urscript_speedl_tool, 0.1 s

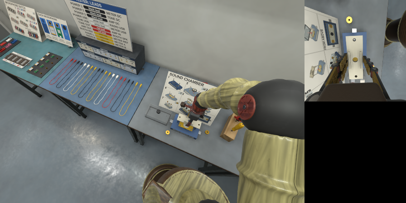R 246 848 315, 0 100 0, -41 1 -91, 51. Base. Camera 986, 0 88 47, 100 0 0

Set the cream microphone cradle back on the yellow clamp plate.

speedl(in_tool([0.004, 0.000, 0.043, 0.00, 0.00, 0.00]), a=5)
rq_move(177)
set_base([0.000, 0.000, 0.00])
